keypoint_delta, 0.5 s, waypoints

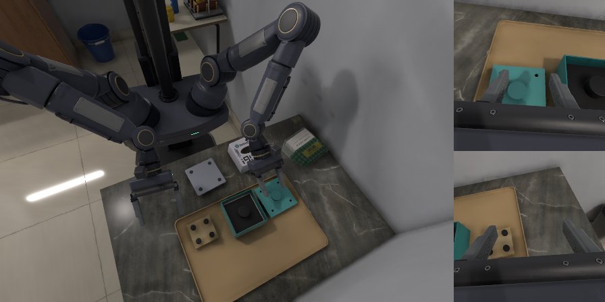R -155 650 165, 24 58 -78, -95 0 -30, 99. L 198 726 281, 37 58 -72, -89 0 -46, 61. Base. Camera 818, 4 86 51, 100 -5 0

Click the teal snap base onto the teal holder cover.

R500500500 L516531509503502502502502504 B500500500
